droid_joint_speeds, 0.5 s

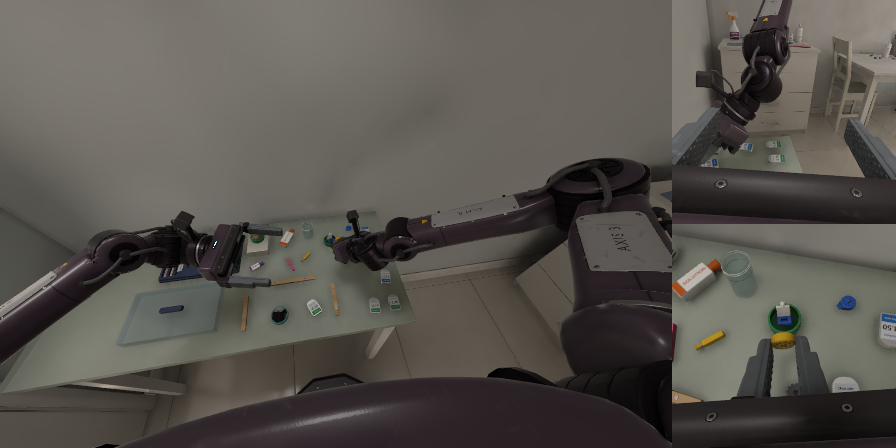R joints 89 42 -126 112 -13 -42 -65, 538 -87 88, 68 25 -69, 34 -94 0, 19. L joints 35 65 -47 109 -42 54 -140, 398 84 272, -19 -98 -7, -98 19 -2, 110. Torso joints 712. Base. Head -9 50. Camera 132 -11 669, 64 -10 -77, -15 -99 0

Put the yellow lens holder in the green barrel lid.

[-0.03, 0.00, 0.02, -0.02, 0.01, 0.00, -0.03, 1.00, 0.00, 0.00, 0.01, 0.01, 0.00, 0.00, 0.01, 0.00, -0.003, 0.000, 0.000, 0.000, 0.00, 0.00]
